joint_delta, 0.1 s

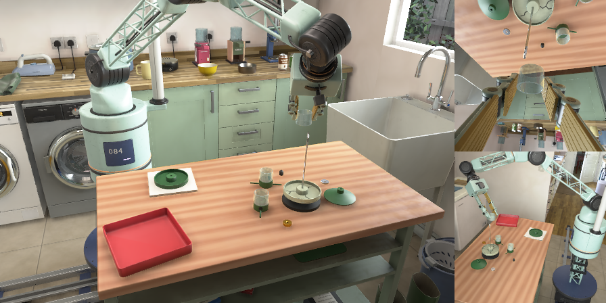R joints -27 54 55 32 99 48, 725 555 325, -62 28 -74, -41 -91 0, 47. Torso joints 164. Camera 1647 1 703, -85 28 -44, 31 95 0

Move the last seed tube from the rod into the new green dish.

R516456601489463458495
